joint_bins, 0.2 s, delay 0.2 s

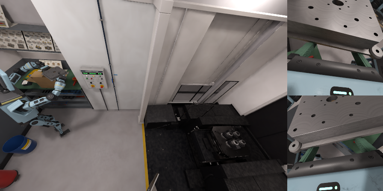R joints 111 37 -76 63 -42 78 124, 574 -147 1300, 3 86 -51, 100 -4 -1, 110. L joints 115 35 -86 67 -36 69 123, 573 99 1298, 5 -86 -51, -100 -5 -1, 110. Torso joints 504. Base. Camera 196 -1822 2476, 58 25 -78, 51 -85 11

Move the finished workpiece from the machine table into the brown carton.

128 128 128 128 128 128 128 255 128 128 128 128 128 128 128 255 128 128 128 133
